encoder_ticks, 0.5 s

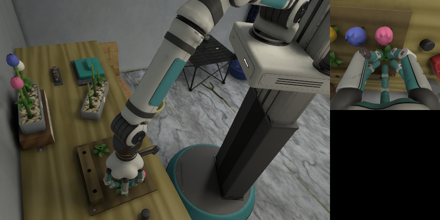R joints -41 66 80 -2 30 -22, 530 401 47, 6 3 -100, 43 90 6, 27, tips 0 -22 146, 21 -7 146, 13 17 147, -12 17 147, -20 -7 147. Torso joints 860. Camera 480 760 718, -9 -72 -69, -99 1 12
1584,2803,2954,2027,2389,1797,27,0,-22,146,21,-7,146,13,17,147,-12,17,147,-20,-7,147,860

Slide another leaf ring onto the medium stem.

1584,2823,2943,2026,2379,1798,10,0,-14,146,13,-4,147,7,10,147,-7,9,147,-10,-3,146,860
